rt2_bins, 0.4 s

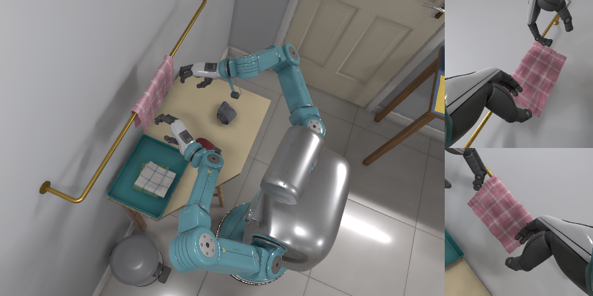R 530 -213 1209, 42 4 -91, 87 26 42, 46, tips 15 16 124, 21 77 126, 4 77 125. L 534 -8 1201, 74 -9 -67, -57 45 -68, 45, tips 15 -17 124, 21 -77 125, 4 -77 126. Base. Camera 249 414 2213, 8 -40 -91, -92 -39 10

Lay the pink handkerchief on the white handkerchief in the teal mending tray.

0 137 125 174 140 128 91 133 128 128 128 128 128 128 128 128 128 133 125 176 128 136 159 134 128 128 128 128 128 128 128 128 128 128 128 128
